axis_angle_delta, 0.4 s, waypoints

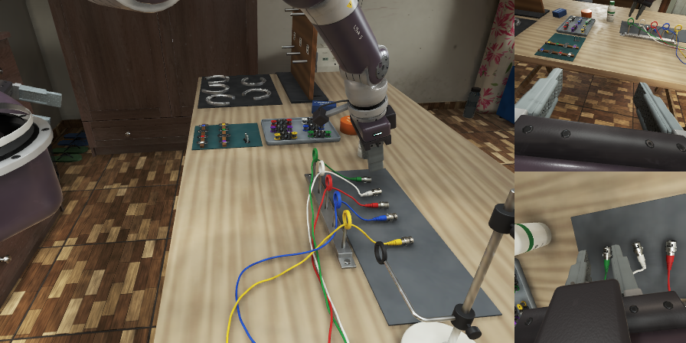R 669 -318 64, 35 -8 -93, -73 -65 -22, 30. L 302 210 175, 73 -60 -32, -66 -74 -11, 94. Camera 1 -507 423, 70 51 -51, 58 -81 -1

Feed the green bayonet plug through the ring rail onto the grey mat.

right position: -4.4 2.0 6.9; rotation: 0.41 0.08 0.91 0.8
left position: 0.0 0.0 0.0; rotation: 0.68 -0.71 0.17 0.1
